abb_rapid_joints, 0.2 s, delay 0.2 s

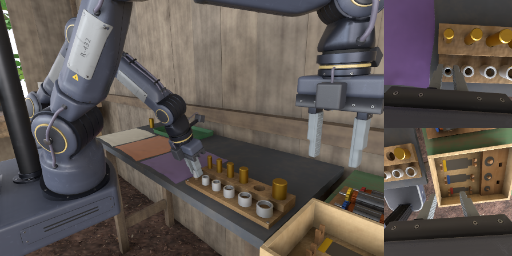R joints 48 23 0 65 -14 77 -46, 359 -623 214, 0 0 -100, 0 -100 0, 47. L joints -69 71 -16 80 -18 40 74, 381 -235 42, 34 0 -94, 0 -100 0, 19. Torso joints 501. Base. Camera -17 -752 359, 58 77 -26, 79 -62 -6
T_ROB_R: MoveAbsJ [47.6,23.0,-0.3,65.4,-13.7,76.7,-46.4], vmax, fine, tool0;
T_ROB_R: g_MoveTo 47.4;
T_ROB_L: MoveAbsJ [-69.4,70.5,-16.0,80.1,-18.3,39.7,74.3], vmax, fine, tool0;
T_ROB_L: g_MoveTo 19.1;
Set_torso [501.1];
Set_base [0.0,0.0,0.0];

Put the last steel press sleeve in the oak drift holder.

T_ROB_L: MoveAbsJ [-69.3,71.6,-16.1,80.1,-18.3,38.7,74.7], vmax, fine, tool0;
T_ROB_L: g_MoveTo 14.6;
